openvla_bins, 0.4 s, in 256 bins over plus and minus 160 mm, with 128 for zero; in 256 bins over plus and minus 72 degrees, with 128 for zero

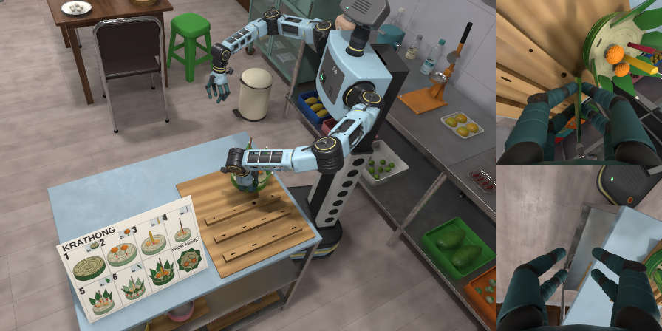R -148 -324 1756, -12 77 63, 73 49 -47, 36, tips 19 -26 131, 19 26 131, -19 26 131, -19 -26 131. L 11 72 1443, 23 41 88, 23 -90 36, 1, tips 19 8 130, 19 -9 131, -19 -7 131, -19 8 131. Base. Camera 2076, 11 -65 -75

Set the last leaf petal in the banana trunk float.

128 127 129 128 128 128 82 128 128 128 128 128 128 128 128 128 128 128 128 106 105 174 127 153 150 0 128 128 128 128 128 128 128 128 128 128 128 128 128 128 128
